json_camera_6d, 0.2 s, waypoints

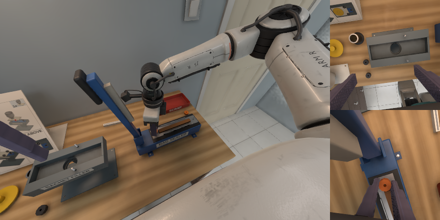R -47 89 488, -4 70 72, 6 -71 70, 26. L -338 119 224, 0 68 73, 91 -30 28, 128. Base. Head -24 47. Camera 517, 0 -68 -73
{"right": {"position": [-0.047, 0.089, 0.488], "rotation": [-0.998, -0.068, 0.012, 0.057, -0.714, 0.698], "gripper": 0.026}, "left": {"position": [-0.338, 0.119, 0.224], "rotation": [-0.406, -0.668, 0.623, 0.914, -0.298, 0.277], "gripper": 0.128}, "base": [0.000, 0.000, 0.000], "head": [-0.418, 0.822]}

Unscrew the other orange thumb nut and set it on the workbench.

{"right": {"position": [-0.047, 0.083, 0.483], "rotation": [-0.998, -0.069, 0.013, 0.058, -0.714, 0.697], "gripper": 0.000}, "left": {"position": [-0.338, 0.119, 0.224], "rotation": [-0.406, -0.669, 0.623, 0.914, -0.298, 0.277], "gripper": 0.128}, "base": [0.000, 0.000, 0.000], "head": [-0.420, 0.820]}
